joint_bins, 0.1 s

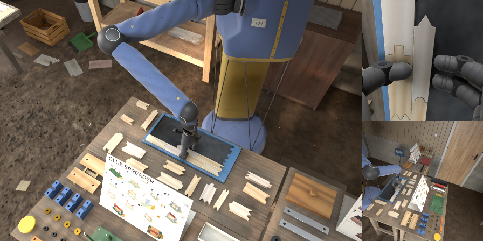R joints 94 57 -123 117 -63 -12 -6, 594 -371 28, 0 0 -100, -89 46 0, 28, tips 0 -26 159, 15 24 160, -15 25 160. Torso joints 780. Base. Camera 1330 -368 1326, -58 -3 -81, -4 100 -1

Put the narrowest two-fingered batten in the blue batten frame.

129 128 129 129 127 129 129 48 128 128 128 128 128 128 128 128 128 128 128 128 128
